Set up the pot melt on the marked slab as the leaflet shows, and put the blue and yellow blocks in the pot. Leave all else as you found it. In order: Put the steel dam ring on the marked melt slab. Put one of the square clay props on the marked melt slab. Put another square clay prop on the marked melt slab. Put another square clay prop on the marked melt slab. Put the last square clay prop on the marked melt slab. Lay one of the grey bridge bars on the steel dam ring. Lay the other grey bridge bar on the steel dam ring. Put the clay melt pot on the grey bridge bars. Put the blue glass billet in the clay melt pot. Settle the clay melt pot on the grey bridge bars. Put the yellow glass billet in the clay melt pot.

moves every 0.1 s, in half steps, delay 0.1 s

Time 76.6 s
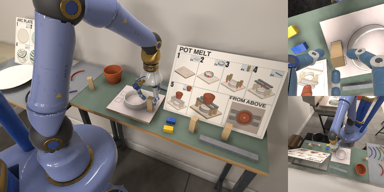C540 R505625402500600500466500594048t500467647i528516647m473516646e463521348

R583466462499502501500m499501500
R599480455
R599488452
R599494452500502500500
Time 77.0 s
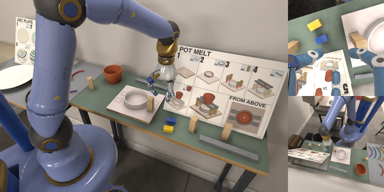C540 R520616394499600500467500594051t500466647i529517647m471517647e467522345

R599496452
R599498452
R599498452499502499500
R602498452
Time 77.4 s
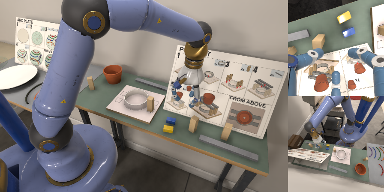C540 R541614383499600500468499595052t500466647i529517647m471517647e479528344

R602500452
R599508452
R598516453500502497500
R589530462
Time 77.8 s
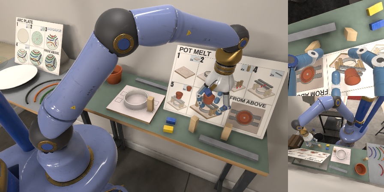C540 R562613372499600500469500595052t500466647i529517647m471517647e493538342

R573544469
R547548482
R523542494
R508524500
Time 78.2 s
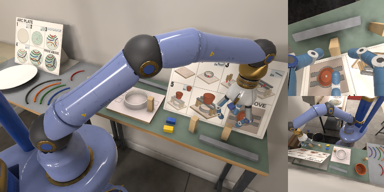C540 R577621365499600500469500595052t500466647i529517647m471517647e504550341

hold
hold
R507502501
R507506501
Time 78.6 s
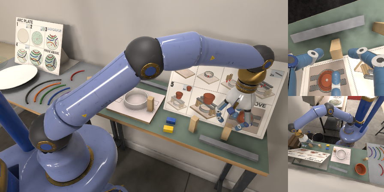C540 R577624365500600500469500595052t500466647i529517647m471517647e504551341

R506520503
R506534503
R506542503
R504542501
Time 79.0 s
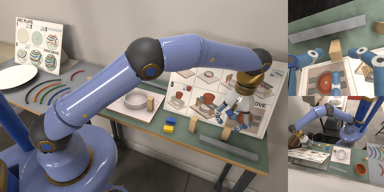C540 R577628365500600500469500595052t500466647i529517647m471517647e505551341

R504534501
R506524500
R506514500
R506506500
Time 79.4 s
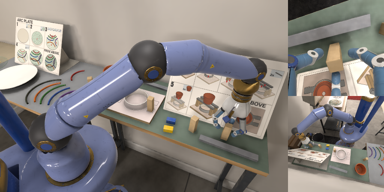C540 R577635365500600500469500595052t500466647i529517647m471517647e506553342

hold
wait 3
R507504501
R510504501
hold
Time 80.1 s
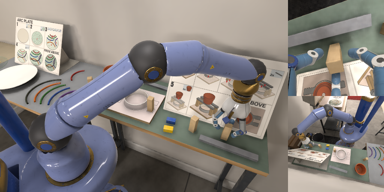C540 R577635365500600500469500595052t500466647i529517647m471517647e506553342

hold
hold
R504502499t500506500i495497500m505497500
R503502497t500511500i490494500m510494500
Rt500512500i489494500m510494500
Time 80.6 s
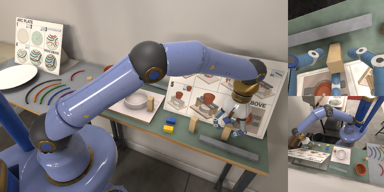C540 R577635365500600500469500595047t500469647i527515647m473516647e506553342

Rt500512500i489494500m511494500
Rt500502499i497498499m503499499
Rt500502497i495497496m504498496
Rt500505496i492495494m507496495
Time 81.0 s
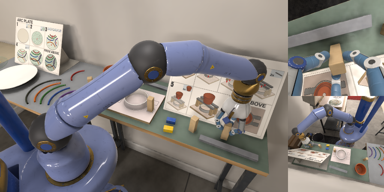C540 R577635365500600500469500595028t500478647i519511647m481511647e506553341

Rm506496496
Rt500508498i492495497m507496498
hold
Ri493494497
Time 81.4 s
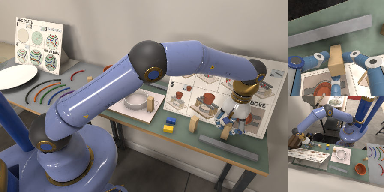C540 R577635365500600500469500595026t500478646i517511645m482510645e506553341

R506500500
R506486500m507495497
R506470500
R503450503
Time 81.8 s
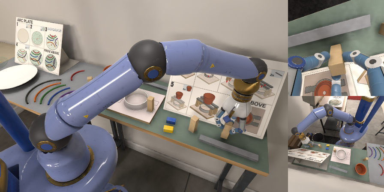C540 R577633365500600500469500595026t500479646i518510646m483510645e506553341

R497434508
R479426521
R459428535
R442446547
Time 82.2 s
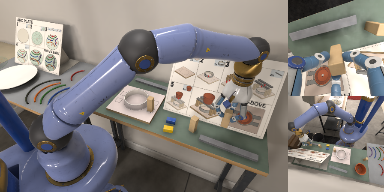C540 R573618368501600500469500595026t500479646i518510646m483510645e501547342

R429464557500498503500
R425484561
R422496561
R419504561
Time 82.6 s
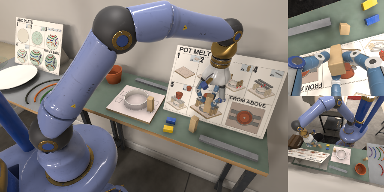C540 R556611381500600500469500595026t500479646i518510646m483510645e490536345

R419506561500498503500
R422508561
R422508561500498500500
R419510561i493493496m506495497
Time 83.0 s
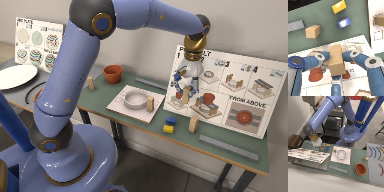C540 R538612394500600500468500595026t500479646i518510646m483510645e479529348

R419514561
R424520560
R427528557500498503500
R436540550
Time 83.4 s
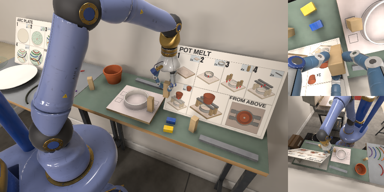C540 R519615408501600499467501594026t500478646i518510646m483510645e471525351

R451550538
R473550521
R492540506
R500524500
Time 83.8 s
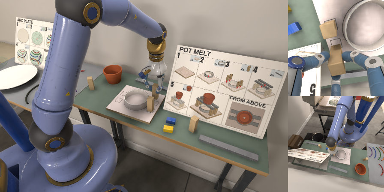C540 R510625415500600499467501594026t500478646i518510646m483510645e470526356

hold
hold
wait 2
R506514497
R506528494t500508496m505495497
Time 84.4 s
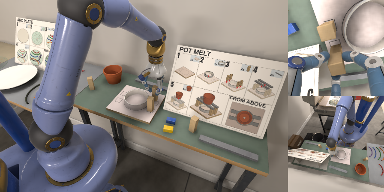C540 R509627415500600500467500594026t500478646i518510646m483510645e471526356

R506528494
R504520499
R503510500
hold
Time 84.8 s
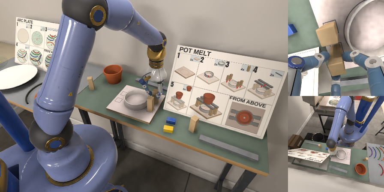C540 R510632414500600500467500594026t500478646i518510646m482510645e472528357

hold
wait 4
R501504499t500504498i497496498m502498499
R501506499t500501500i499500500m501500500
Rt500499500i501501500m499501500
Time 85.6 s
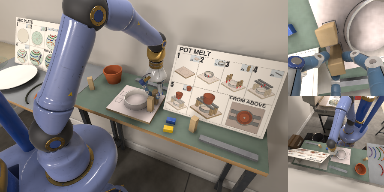C540 R510632414500600500467500594026t500478646i518510646m482510645e472528357

Rt500499500i502501500m498501500
Rt500498500i502501500m498501500
R504502499t500497500i503501500m497501500
R504488499t500490500i508505501m492505501
R504472499500502500500i509505501m491505501
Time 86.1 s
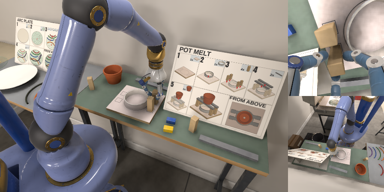C540 R510632414500600500467500594031t500475646i520511646m480511645e472528357

R507454496m493505501
R517442489i504503500
R540446466501506501500
R559458443501512501500m499501500
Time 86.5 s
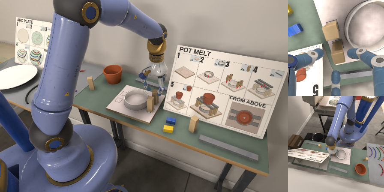C540 R511622413500600500467500595050t500466646i528516647m472516646e469525354

R571472429499516501500
R575482428499518501500
R576490426500518500500
R575496425500518500500
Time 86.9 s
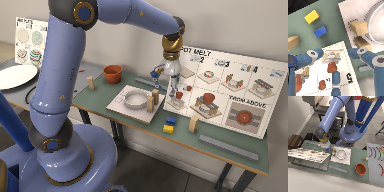C540 R525614399500600500478499598052t500466646i529517646m471517647e471524349

R575502425499518499500
R573512429499518499500
R565530438500516500500
R554544449500512500500
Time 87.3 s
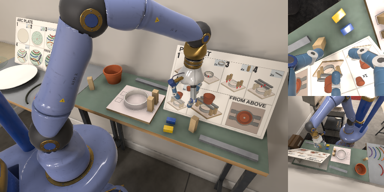C540 R540614383500600501492499600052t500466646i529517646m471517647e477527345

R531546472499506499500
R514540489499504499500
R506524497
hold
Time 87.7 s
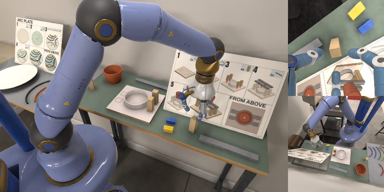C540 R547623375500600500498500600052t500466646i529517646m471517647e483531344

hold
hold
R504518501
R504536501500502500500
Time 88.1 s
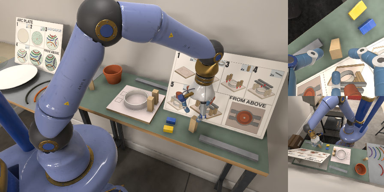C540 R547624375500600500499500600052t500466646i529517646m471517647e483531344

R504544501
R504544501
R503536500
R503524500
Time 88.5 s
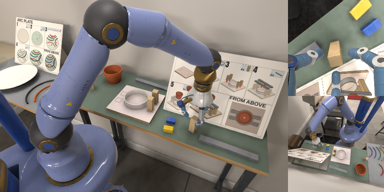C540 R547632376500600500499500600052t500466646i529517646m471517647e486533345

R504512499
hold
hold
R504502501
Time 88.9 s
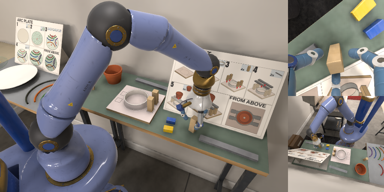C540 R547635375500600500500500600052t500466646i529517646m471517647e487534345

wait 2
Rt500504500i496497500m505497500
Rt500510500i491494500m510494500
Rt500511500i490494500m510494500
Rt500511500i490494500m510494500
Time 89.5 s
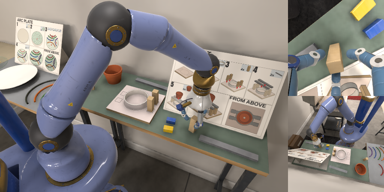C540 R547635376500600500500500600039t500472646i524514647m477514647e487534345

Rt500502501i496498500m505497500
Rt500496500i496498500m505497500
Rt500502499i497498498m503498498
Rt500508497i493496497m506497497
